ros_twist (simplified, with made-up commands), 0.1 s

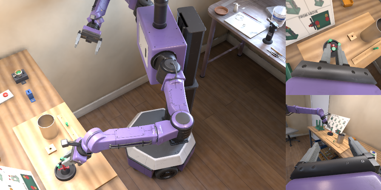R 412 -27 1109, 35 94 -7, 89 -30 35, 94. L 568 514 1001, 63 -16 -76, -26 -97 -1, 21. Base. Camera 420 1201 2181, -15 -62 -77, -97 22 1

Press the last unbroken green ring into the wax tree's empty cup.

right_twist: {linear: {x: 0.000, y: 0.000, z: 0.000}, angular: {x: 0.00, y: 0.00, z: 0.00}}
right_gripper: {position: 0.094}
left_twist: {linear: {x: -0.003, y: 0.002, z: -0.041}, angular: {x: 0.01, y: -0.01, z: -0.02}}
left_gripper: {position: 0.015}
cmd_vel: {linear: {x: 0.000, y: 0.000}, angular: {z: 0.00}}
